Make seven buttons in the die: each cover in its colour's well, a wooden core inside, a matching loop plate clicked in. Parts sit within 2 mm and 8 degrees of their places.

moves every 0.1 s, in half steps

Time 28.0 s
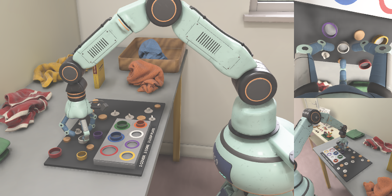C526 R438648484500600500446500416047t500468633i527516632m473516633e511538481

R501504499t500501500i498499500m502499499
R503506500t500505498i493496497m507496497
R501512501t500502500i498499499m502499499
R500516500t500505498i493496497m507496497
R500516500t500500501i501501502m499501502
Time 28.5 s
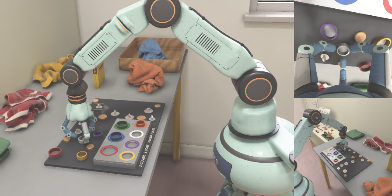C526 R438650484500600500446500416038t500472632i523513630m477513630e510539481

R500512500m498501502
hold
hold
hold
Rt500506500i496498500m504498500
hold
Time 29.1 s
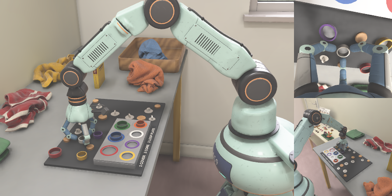C526 R438652484500600500446500416036t500475633i522513632m477513632e509539481

Rt500505500i496497500m504498500
Rt500503500i496497500m504498500
Ri496497500m504497500
Rt500499499i498499499m501499499
Rt500501498i496498497m504498497
Rt500504497i493496495m507496495
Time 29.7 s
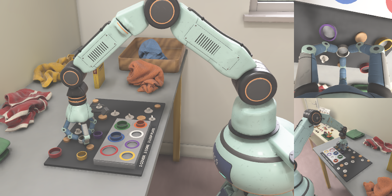C526 R438652484500600500446500416030t500477632i519511633m480511632e509539481

R500496500t500505497i493496495
R500486500
R508472500500502500500i494497497
R521460501500504500500t500504498
R545458502500504500500m507497497
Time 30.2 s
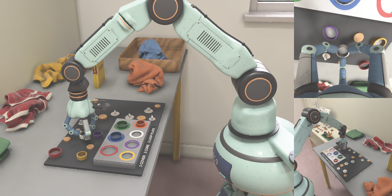C526 R440646485500600500444500417028t500478631i519511631m481510631e513535481

R572466503500504500500i494496497
R589478506500504500500
R596492504500504500500
R596498504500506500500
R596500504
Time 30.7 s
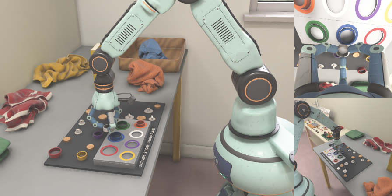C526 R460641485499600500441500419028t500478632i519510632m481511632e529521481

R595502506500504497500
R588506505500504497500
R572512503500506497500
R550520501500506500500
R527518501
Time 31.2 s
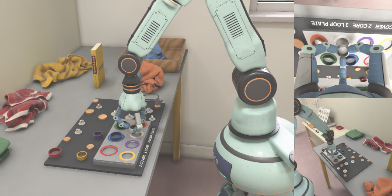C526 R484644486499600500437500422028t500478632i519510632m481511632e540515481

hold
hold
hold
R500504500
R499510499
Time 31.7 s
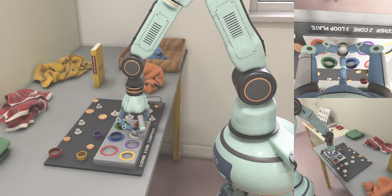C526 R485646487499600500437500422028t500478632i519510632m481511632e540515481

R499514499
R500516500
hold
R500504500
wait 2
Rt500503499i495497497m505497497
Rt500501499i498499499m502499499
Rt500499500i501501500m499501500
Rt500497500i503502500m497502500
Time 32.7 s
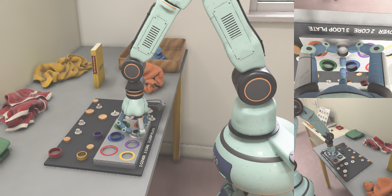C526 R485648486499600500437500422029t500477632i519510632m480511632e538516481

Rt500495501i504502500m496502500
Rt500496500m497502500
Ri503502500
Rt500499500m498501500
R500498500i501501501m499501501
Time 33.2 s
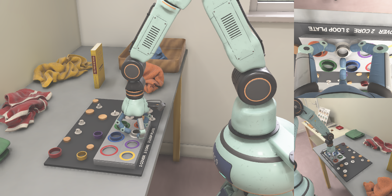C526 R485648486499600500437500422040t500472632i524514632m476514632e538516481

R500490500
R494482500
R475478503
R455480506500500497500
R435486509t500500501
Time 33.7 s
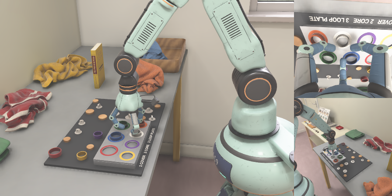C526 R478643487500600500437500422041t500472632i525514633m476514633e538516481

R420492511500500500500
R417498511
R417502511
R421508509
R427514509
